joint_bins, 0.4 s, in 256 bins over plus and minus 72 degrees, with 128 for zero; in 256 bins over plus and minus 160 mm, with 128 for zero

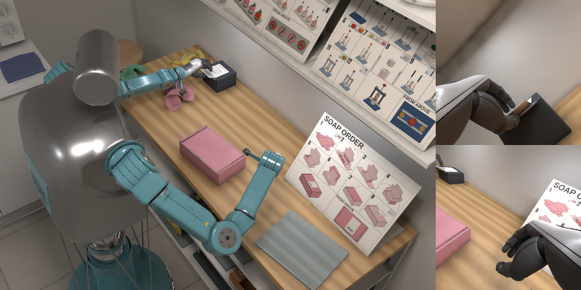R joints 38 48 -26 99 64 -70 21, 525 -264 935, -13 32 -94, 98 19 -7, 21, tips 15 29 124, 21 65 125, 4 65 126. L joints 41 25 -19 50 12 7 19, 725 370 890, 77 0 -64, -64 0 -77, 15, tips 16 -34 123, 21 -62 125, 4 -64 125. Torso joints 322. Base. Camera -255 -1020 2170, 42 56 -72, 81 -58 2

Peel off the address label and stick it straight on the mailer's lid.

128 128 128 128 128 128 128 55 128 128 128 128 128 128 128 128 128 128 128 128 128 128 128 128 25 128 124 127 128 132 129 128 131 128 128 128 128 128
